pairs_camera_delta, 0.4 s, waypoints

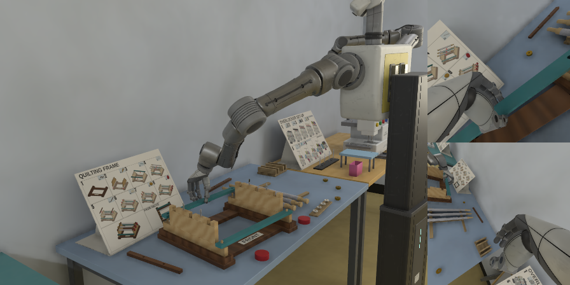R 589 -328 2294, 3 98 22, -100 1 9, 31, tips 15 27 134, 25 74 136, 6 74 136, -11 74 131. L -50 243 1782, 13 99 10, 69 -2 -72, 26, tips 15 -26 134, 25 -68 135, 6 -69 135, -11 -67 132. Base. Camera 739, -3 -97 -22

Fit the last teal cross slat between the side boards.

R: position x=+0 y=+0 z=+0 grip=+1 thumb thumb_x=+0 thumb_y=-1 thumb_z=+0 index index_x=+0 index_y=+0 index_z=+0 middle middle_x=+0 middle_y=-1 middle_z=+0 | L: position x=-1 y=+13 z=+4 rotation rx=+0.4 ry=+0.5 rz=+1.4 grip=-15 thumb thumb_x=-2 thumb_y=-17 thumb_z=-4 index index_x=-1 index_y=+10 index_z=-3 middle middle_x=+0 middle_y=+4 middle_z=-2 ring ring_x=+0 ring_y=+4 ring_z=-1 | base forward=+0 left=+0 turn_left=+0.0
